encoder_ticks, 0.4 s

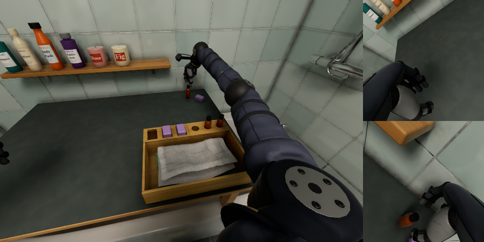R joints 87 47 -60 34 61 -66 7, 698 -582 112, 1 0 -100, 92 -38 0, 49, tips 15 15 125, 24 79 125, 6 79 125, -10 40 66, -22 39 59. L joints 109 52 -85 118 80 -80 54, 501 163 192, 0 1 -100, -97 23 0, 26, tips 14 -26 124, 21 -68 125, 4 -68 125, -13 -68 122, -28 -70 109. Torso joints 545. Base. Head -39 40. Camera 116 -54 466, 59 -48 -64, -63 -78 0
3038,2581,1364,2438,2746,1293,2125,49,15,15,125,24,79,125,6,79,125,-10,40,66,-22,39,59,3285,2644,1084,3392,2957,1132,2664,26,14,-26,124,21,-68,125,4,-68,125,-13,-68,122,-28,-70,109,545,0,0,2048,1604,2505

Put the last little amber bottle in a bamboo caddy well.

3022,2588,1367,2452,2746,1301,2134,43,15,20,124,24,76,125,6,76,125,-10,40,66,-21,39,59,3285,2644,1084,3392,2957,1132,2665,27,15,-27,124,21,-67,125,4,-67,125,-13,-67,122,-27,-70,109,545,0,0,2048,1604,2505
